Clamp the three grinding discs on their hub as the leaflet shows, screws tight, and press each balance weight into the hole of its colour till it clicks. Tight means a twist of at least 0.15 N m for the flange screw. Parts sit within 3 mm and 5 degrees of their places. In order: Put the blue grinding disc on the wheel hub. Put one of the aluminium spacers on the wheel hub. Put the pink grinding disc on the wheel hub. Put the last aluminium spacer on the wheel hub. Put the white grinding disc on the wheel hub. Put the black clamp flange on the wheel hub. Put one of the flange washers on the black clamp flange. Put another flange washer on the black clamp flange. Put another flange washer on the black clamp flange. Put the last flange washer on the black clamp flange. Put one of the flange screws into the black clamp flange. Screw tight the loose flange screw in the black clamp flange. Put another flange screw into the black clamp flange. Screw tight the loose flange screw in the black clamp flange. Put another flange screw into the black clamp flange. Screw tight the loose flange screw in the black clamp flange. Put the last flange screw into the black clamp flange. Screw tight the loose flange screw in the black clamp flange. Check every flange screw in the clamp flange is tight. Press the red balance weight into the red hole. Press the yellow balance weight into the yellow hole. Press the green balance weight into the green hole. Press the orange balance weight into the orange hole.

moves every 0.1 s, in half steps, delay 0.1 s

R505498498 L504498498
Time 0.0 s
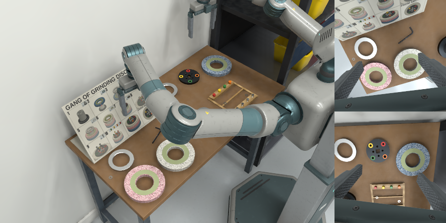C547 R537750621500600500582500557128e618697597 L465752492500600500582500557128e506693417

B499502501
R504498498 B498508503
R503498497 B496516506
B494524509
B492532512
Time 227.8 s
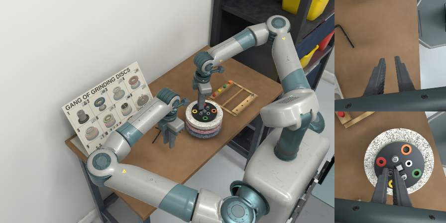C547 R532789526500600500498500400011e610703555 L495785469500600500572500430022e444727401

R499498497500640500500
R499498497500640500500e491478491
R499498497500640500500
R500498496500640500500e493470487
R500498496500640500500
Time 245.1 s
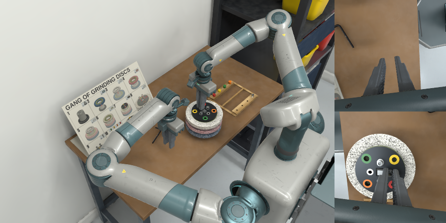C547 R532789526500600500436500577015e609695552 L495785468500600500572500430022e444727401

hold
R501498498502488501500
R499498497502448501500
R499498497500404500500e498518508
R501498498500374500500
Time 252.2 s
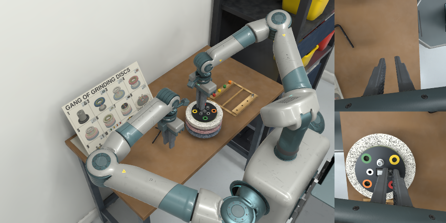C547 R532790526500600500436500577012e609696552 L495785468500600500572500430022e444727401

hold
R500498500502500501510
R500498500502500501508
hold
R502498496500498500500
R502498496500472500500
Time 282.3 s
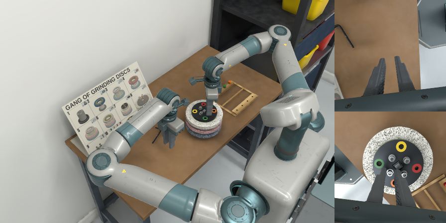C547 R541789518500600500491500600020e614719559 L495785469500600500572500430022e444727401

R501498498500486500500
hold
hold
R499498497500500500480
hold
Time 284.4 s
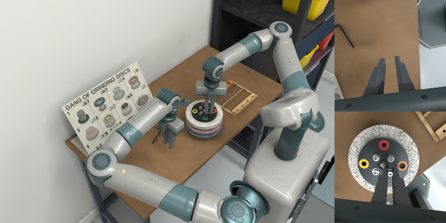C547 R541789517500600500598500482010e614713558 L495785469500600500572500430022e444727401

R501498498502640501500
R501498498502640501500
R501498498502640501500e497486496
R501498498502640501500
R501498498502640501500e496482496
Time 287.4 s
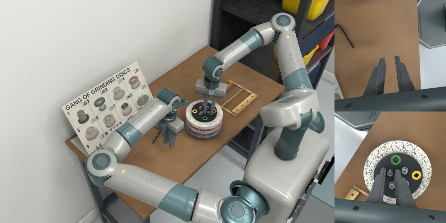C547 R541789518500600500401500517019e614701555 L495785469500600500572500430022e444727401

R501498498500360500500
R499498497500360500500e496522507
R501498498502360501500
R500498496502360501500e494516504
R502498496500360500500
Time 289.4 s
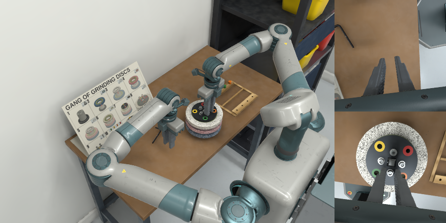C547 R541789517500600500561500579019e615716559 L495785469500600500572500430022e444727401

R501498498503360499500
R502498496503368499500e495512502
R499498497501406498500
R499498497
R499498497500484500500
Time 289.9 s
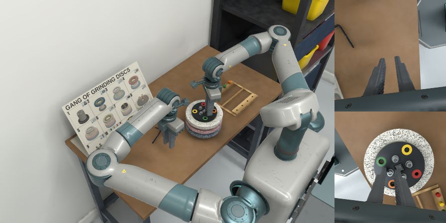C547 R541789518500600500475500597019e614719559 L495785469500600500572500430022e444727401

hold
hold
hold
R501498498500500500481
hold
hold
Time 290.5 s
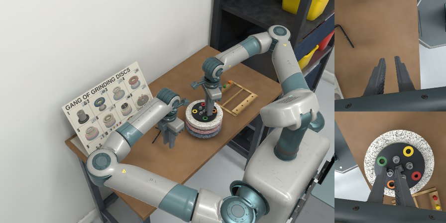C547 R541789517500600500472500596012e614719559 L495785469500600500572500430022e444727401

hold
R501498498500526500500
R501498498500570500500
R501498498500610500500e501486498
R501498498500632500500
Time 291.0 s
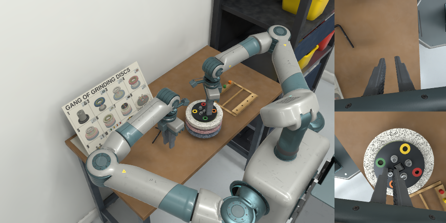C547 R541789517500600500495500600012e614719559 L495785469500600500572500430022e444727401

R501498498500638500500
R501498498500640500500e501486498
R501498498500640500500
R501498498500640500500
R501498498500640500500e501486498
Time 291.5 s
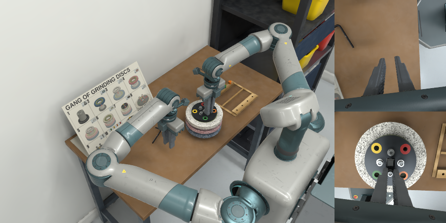C547 R541789518500600500584500555012e614715559 L495785468500600500572500430022e444727401

R501498498500640500500
R501498498502640501500
R501498498502640501500e497486496
R501498498502640501500
R501498498500640500500
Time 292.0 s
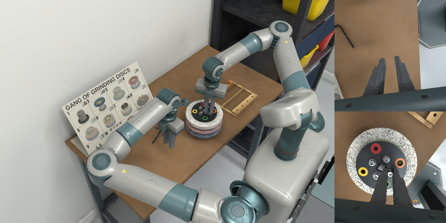C547 R541789518500600500589500454012e615713558 L495785469500600500572500430022e444727401

R501498498500640500500e497486496
R499498497502640501500
R499498497502640501500
R499498497502640501500e496482496
R499498497502640501500
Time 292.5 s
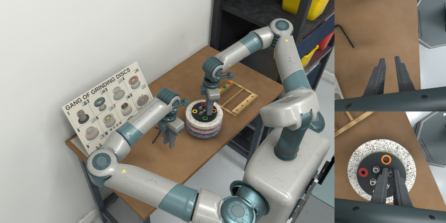C547 R541789517500600500504500400012e615709557 L495785469500600500572500430022e444727401

R501498498502640501500e498480495
R501498498502640501500
R501498498502640501500e496480494
R501498498500640500500
R501498498500640500500
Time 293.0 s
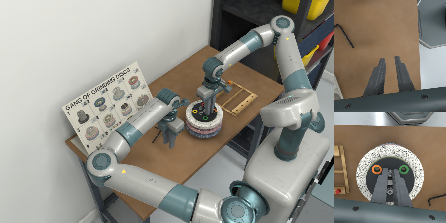C547 R541790517500600500415500448012e615706556 L495785468500600500572500430022e444727401

R501498498500640500500e495480493
R501498498500640500500
R501498498500640500500
R501498498500626500500e495480493
R501498498500584500500
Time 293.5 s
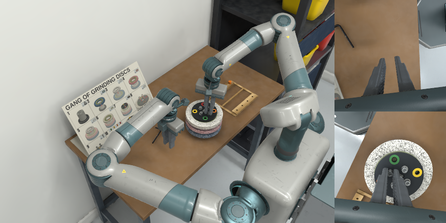C547 R541790517500600500412500548012e614701555 L494785468500600500572500430022e444727401

hold
hold
hold
hold
R501498498500500500510
R501498498500500500508
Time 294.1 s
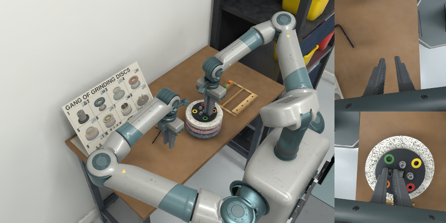C547 R541790517500600500428500569012e614699554 L495785469500600500572500430022e444727401

hold
hold
R501498498503486499500
R501498498503444499500
R501498498500400500500
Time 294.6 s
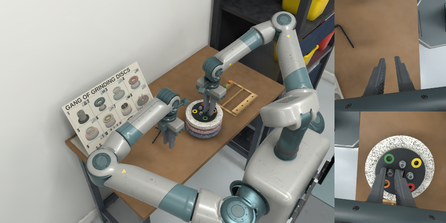C547 R541790518500600500425500566020e614700554 L495785469500600500572500430022e444727401

R501498498500370500500e498524508
R501498498500360500500
R501498498500358500500e497518505
R500498496500358500500
R499498497500358500500
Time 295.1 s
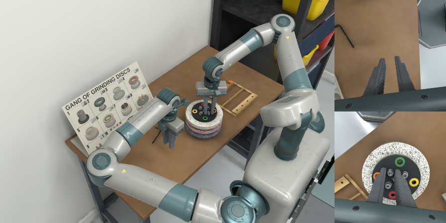C547 R541790518500600500401500486020e614704555 L495785469500600500572500430022e444727401

R501498498500358500500e497518505
R501498498500358500500
R502498496500358500500
R502498496500360500500e497518505
R502498496500360500500
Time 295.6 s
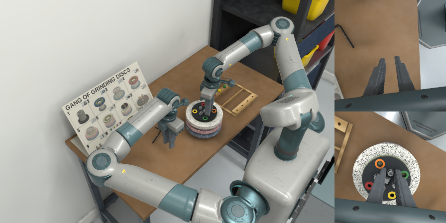C547 R541790518500600500475500403020e615708557 L495785469500600500572500430022e444727401

R499498497500358500500
R499498497500358500500e496518504
R501498498500358500500
R501498498500358500500e496514503
R502498496500358500500
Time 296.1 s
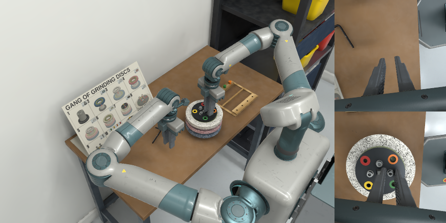C547 R541789518500600500565500424020e615711558 L495785469500600500572500430022e444727401

R501498498500372500500
R501498498500416500500
R499498497500460500500
hold
hold
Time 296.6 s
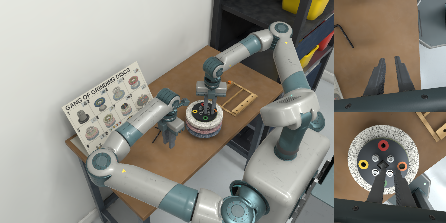C547 R541789518500600500600500494020e615714558 L495785469500600500572500430022e444727401

hold
R501498498500500500480
hold
hold
hold
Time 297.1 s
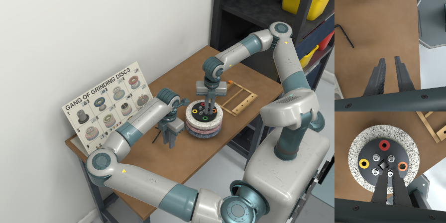C547 R541789518500600500600500494011e615714558 L495785469500600500572500430022e444727401

hold
R501498498503532499500e495488497
R501498498503578499500
R501498498500616500500
R501500498500632500500e497486496
R501500498500638500500
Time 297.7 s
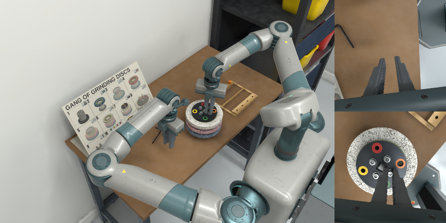C547 R541789518500600500586500450010e615712558 L495785468500600500572500430022e444727401

R501500498502638501500
R501500498502638501500e496484496
R501500498502638501500
R501500498502620501500
R501500498502596501500
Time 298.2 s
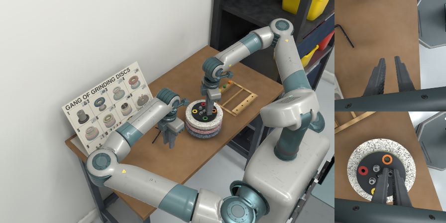C547 R541789517500600500511500401010e615709557 L495785468500600500572500430022e444727401

R501498498502576501500e493492496
R501498498500568500500
R501498498500564500500
R501500498500564500500e493492496
R501500498502562501500
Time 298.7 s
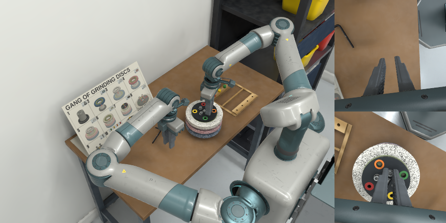C547 R541790517500600500450500413010e615707557 L495785468500600500572500430022e444727401

R501500498502564501500
R501498498500564500500
R501498498500564500500e496488496
R501498498500554500500
R501498498500540500500
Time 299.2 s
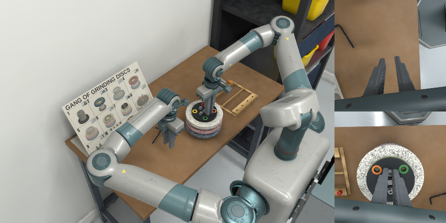C547 R541790517500600500416500445010e615705556 L495785469500600500572500430022e444727401

R501498498500530500500
R501498498500524500500
R501498498500496500500
hold
hold
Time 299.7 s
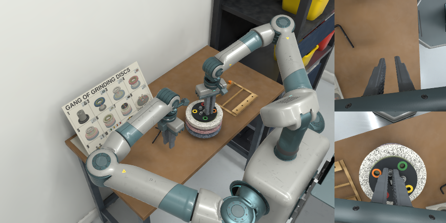C547 R541790517500600500407500463010e615704556 L495785469500600500572500430022e444727401

hold
hold
R502498496500498500512
hold
hold
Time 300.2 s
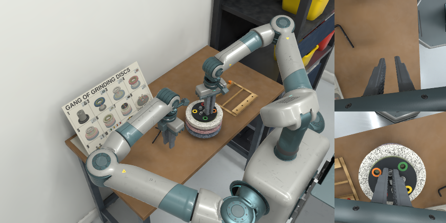C547 R541790517500600500409500459012e615705556 L495785469500600500572500430022e444727401

hold
R499496497
R499488497
R501482498
R501478498
R501482498
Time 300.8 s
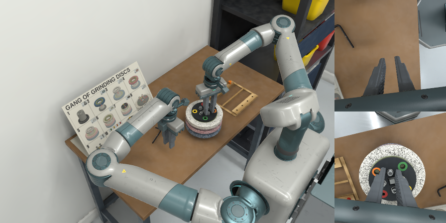C547 R541788517500600500409500458022e615704556 L495785469500600500572500430022e444727401

R499488497
hold
hold
hold
R502496505502482501500
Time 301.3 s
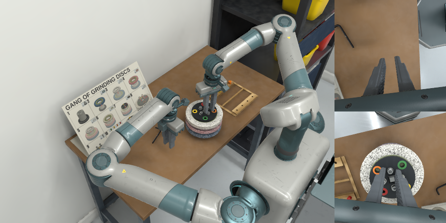C547 R541786517500600500409500458022e615703555 L495785469500600500572500430022e444727401

R502496514502460501500
R500498527500432500500e509514505
R501500534501416498500e511516505
R501500534501418498500e511514505
R500500527502430501500
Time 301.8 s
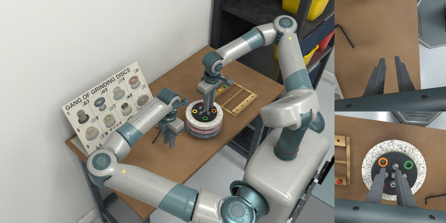C547 R541786522500600500433500426022e617705556 L495785469500600500572500430022e444727401

R500504518502454501500
R500510509500476500500
R499516502
R501516498
R502512496
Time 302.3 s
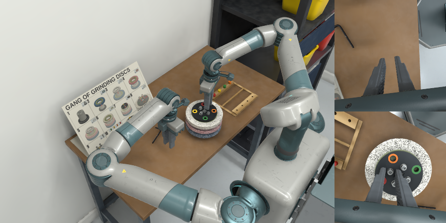C547 R540788526500600500455500411022e619708557 L495785469500600500572500430022e444727401

R502506496502500501478
hold
hold
hold
R499498497
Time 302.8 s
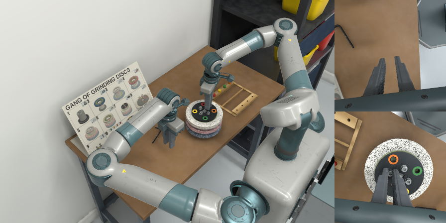C547 R541790526500600500455500411011e619709557 L495785469500600500572500430022e444727401

hold
hold
R499498497500522500500
R499498497500544500500
R499498497500558500500
R499498497500562500500e495490497
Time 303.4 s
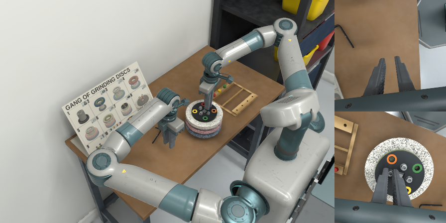C547 R541790526500600500438500421010e619709557 L495785469500600500572500430022e444727401

R499498497500564500500
R499498497500564500500
R499498497500566500500
R499498497500566500500
R500498496500566500500
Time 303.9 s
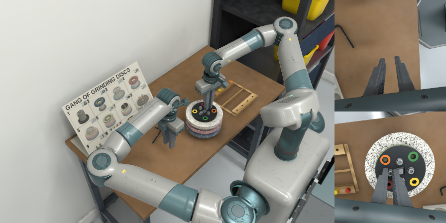C547 R541790526500600500411500454011e618707557 L495785469500600500572500430022e444727401

R500498496500564500500e495490497
R500498496500564500500
R500498496502564501500
R499498497502566501500
R499498497500564500500
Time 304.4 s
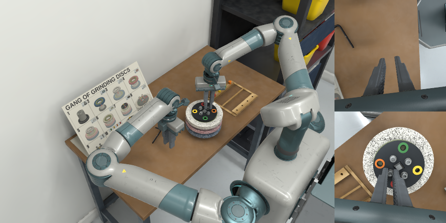C547 R541790526500600500400500500012e618705556 L495785469500600500572500430022e444727401

R499498497500564500500e495492497
R499498497499560502500
R499498497500542500500
hold
hold
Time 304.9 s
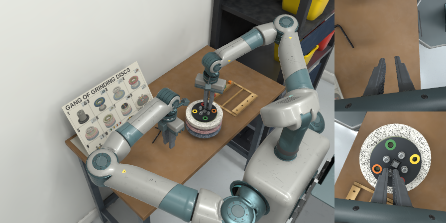C547 R541790526500600500409500541010e618704556 L495785469500600500572500430022e444727401

hold
hold
R499498497502502501512
hold
hold
hold
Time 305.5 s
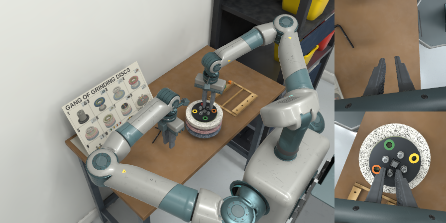C547 R540790526500600501409500542022e618704556 L495785469500600500572500430022e444727401

R502492496500498500500
R500482496500496500500
R496478494500480500500
R490482488500456500500
R486490484500430500500e478500500
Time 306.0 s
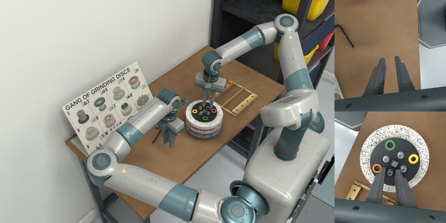C547 R540787525500600501407500536022e618703555 L495785469500600500572500430022e444727401

R481496479500412500500e471500499
R480498477500404500500
R480498477500400500500
R480498477500400500500
R480498477500400500500
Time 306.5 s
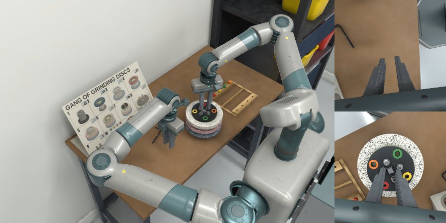C547 R536787521500600500405500470022e613704555 L495785469500600500572500430022e444727401

R482500478500406500500e469508500
R483500480500416500500
R488502485500436500500
R492506489500460500500
R496510494500480500500
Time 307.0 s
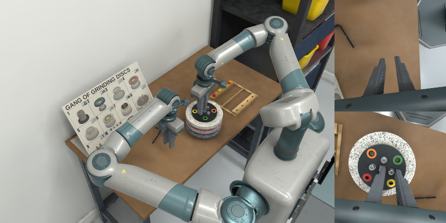C547 R533787517500600500440500420022e607705555 L495785468500600500572500430022e444727401

R497512496
R499512497
hold
R501502498500500500478
hold
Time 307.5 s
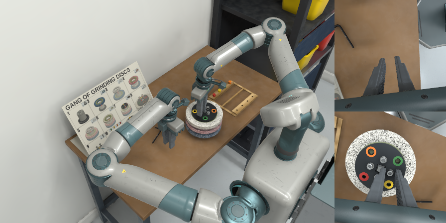C547 R532790517500600500445500416012e606707556 L495785469500600500572500430022e444727401

R502498496
hold
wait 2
R502498496500520500500
R502498496500542500500
R500498496500558500500
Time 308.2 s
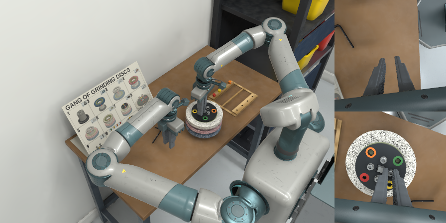C547 R532790517500600500440500420011e606707556 L495785469500600500572500430022e444727401

R499498497500562500500e497488496
R499498497500564500500
R499498497502564501500
R499498497502564501500
R499498497500566500500
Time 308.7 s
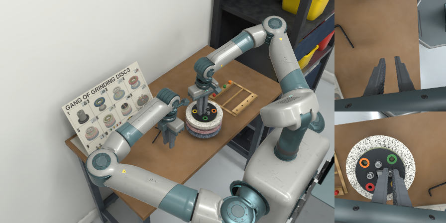C547 R532790517500600500411500455011e606705555 L495785469500600500572500430022e444727401

R499498497500566500500
R499498497500566500500
R499498497500566500500e496488496
R499498497500566500500
R499498497502564501500
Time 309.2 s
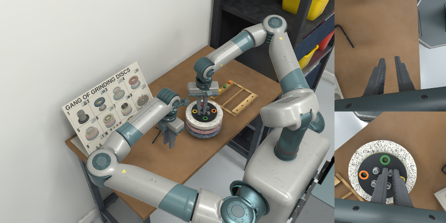C547 R532790517500600500400500502012e606703554 L495785469500600500572500430022e444727401

R499498497502564501500
R499498497499564502500
R501498498499560502500
R501498498500542500500
R501498498500522500500
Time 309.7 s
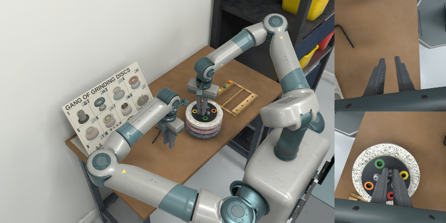C547 R532790517500600500412500547011e606701554 L495785469500600500572500430022e444727401

hold
hold
hold
R499498497502498501511
hold
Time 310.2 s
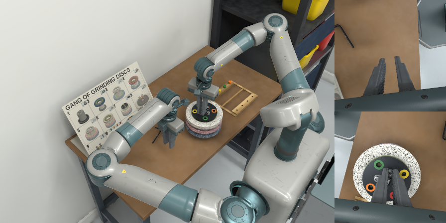C547 R532790517500600500415500552013e606701554 L495785469500600500572500430022e444727401

hold
R502498496500500500500
R502496496
R501488498500498500500
R502478501500492500500
R501480503500472500500e503494499
